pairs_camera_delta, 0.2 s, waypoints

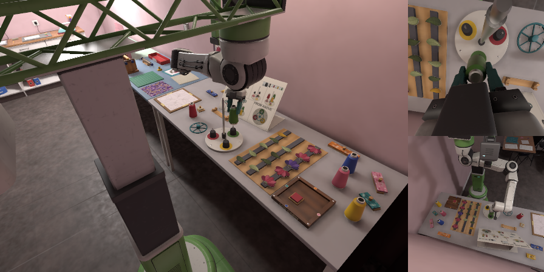R 166 -140 1259, -8 90 43, -81 -31 50, 46. Base. Camera 851, -8 -79 -61

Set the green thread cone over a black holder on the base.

position x=-1 y=+7 z=+10 rotation rx=+0.2 ry=+0.0 rz=+0.0 grip=-6 | base forward=+0 left=+0 turn_left=+0.0
